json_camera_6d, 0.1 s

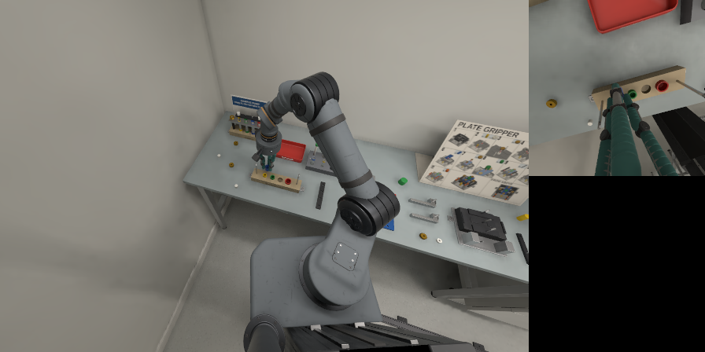R 16 -47 916, -1 53 85, 99 -13 9, 23. Camera 825, 0 -54 -84
{"arm": {"position": [0.016, -0.047, 0.916], "rotation": [-0.160, -0.840, 0.518, 0.987, -0.131, 0.092], "gripper": 0.023}}

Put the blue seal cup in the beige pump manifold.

{"arm": {"position": [0.054, -0.023, 0.895], "rotation": [-0.139, -0.833, 0.535, 0.990, -0.117, 0.076], "gripper": 0.014}}
